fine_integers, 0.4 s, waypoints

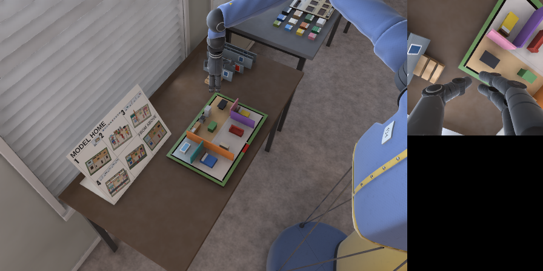R 752 -486 115, -3 7 -100, -23 97 8, 12, tips 0 -18 176, 15 17 178, -15 17 178. Base. Camera 526 591 1285, 14 -55 -82, -97 -26 1
75155,-48605,11481,3583,-31010,-1202,1248,0,-1820,17645,1517,1669,17771,-1517,1688,17767,0,0,0

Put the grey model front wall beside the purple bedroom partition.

75302,-64710,10653,-4008,-31195,-986,1286,0,-1850,17656,1517,1682,17747,-1517,1688,17734,-1,-5,-2
